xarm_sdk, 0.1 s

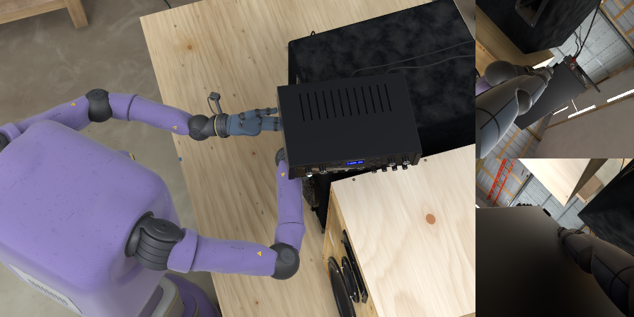R 526 -531 1552, 30 -29 91, 62 -67 -41, 25, tips 47 89 63, 26 130 85, 7 130 85. L 462 -317 1567, 20 -52 83, -32 77 55, 25, tips 51 -88 63, 26 -129 85, 7 -129 85. Camera -371 -827 3275, 36 26 -90, 49 -87 -6
right.set_servo_cartesian([526.5, -530.6, 1551.6, -24.5, -1.0, -136.6])
right.set_gripper_position(255)
right.move_thumb(46.6, 89.4, 63.2)
right.move_index(26.3, 129.8, 84.5)
right.move_middle(7.2, 129.8, 84.6)
left.set_servo_cartesian([462.3, -317.4, 1567.3, 33.5, -0.8, 22.2])
left.set_gripper_position(260)
left.move_thumb(50.9, -88.4, 63.1)
left.move_index(26.3, -129.3, 85.3)
left.move_middle(7.2, -129.3, 85.3)

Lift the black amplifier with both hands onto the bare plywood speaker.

right.set_servo_cartesian([524.7, -528.9, 1559.7, -22.0, -1.2, -136.7])
right.set_gripper_position(103)
right.move_thumb(45.7, 89.2, 64.0)
right.move_index(26.3, 117.7, 95.9)
right.move_middle(7.2, 118.4, 95.9)
left.set_servo_cartesian([460.0, -316.0, 1571.7, 32.3, -0.6, 22.1])
left.set_gripper_position(108)
left.move_thumb(51.4, -88.2, 63.2)
left.move_index(26.3, -117.7, 95.9)
left.move_middle(7.2, -127.9, 86.0)
